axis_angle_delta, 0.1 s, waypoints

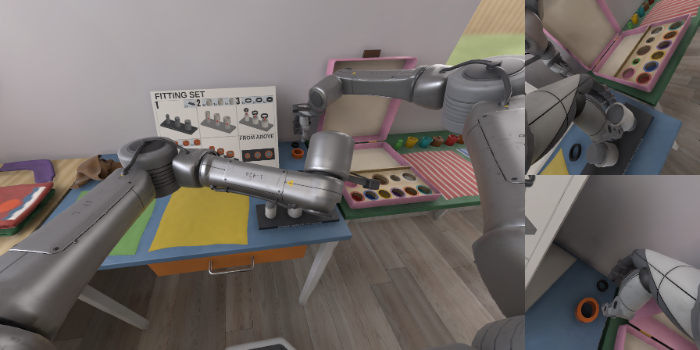R 807 -263 838, 0 0 -100, 100 0 0, 49, tips 13 18 134, 26 84 135, 7 84 135, -11 43 71. L 482 -237 840, 0 0 -100, -86 50 -1, 41, tips 14 -21 134, 26 -79 136, 7 -76 135, -11 -47 60. Base. Head -8 42. Camera 139 -14 1249, 73 -10 -67, -14 -99 0

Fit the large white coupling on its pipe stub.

right position: -0.1 -0.1 0.0; rotation: 0.99 0.09 -0.09 0.8; gripper: 5.0; thumb: 0.0 0.0 0.0; index: 0.0 0.1 0.0; middle: 0.0 0.1 0.0; ring: 0.0 0.0 0.0
left position: 0.0 0.0 -2.2; rotation: -0.01 1.00 0.00 0.4; gripper: 2.5; thumb: -0.2 -2.8 -0.7; index: -0.2 1.6 -0.4; middle: 0.0 1.0 -0.3; ring: 0.0 0.0 0.0
base: -0.1 0.0 0.0
head: 0.1 -0.1
